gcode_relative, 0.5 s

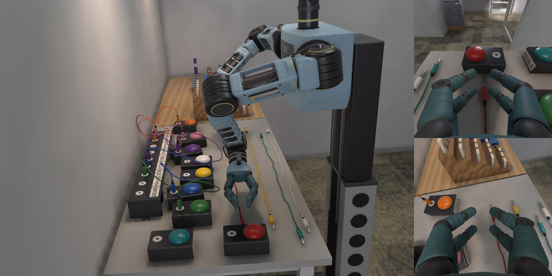R 336 -496 164, -2 -72 -70, -99 13 -10, 22, tips 19 -19 131, 19 19 131, -19 19 131, -19 -19 131. L 294 203 79, 0 85 -53, 100 0 0, 21, tips 19 19 131, 19 -19 131, -19 -19 131, -19 19 131. Base. Camera 355 1197 705, 3 -92 -38, -100 0 -8

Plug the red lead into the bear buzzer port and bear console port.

T1 G91 G1 X-26.9 Y-41.0 Z-76.5 A-8.9 B5.8 C4.7 S21.8
T2 G91 G1 X0.5 Y-0.1 Z-8.8 A0.0 B0.0 C0.0 S21.3
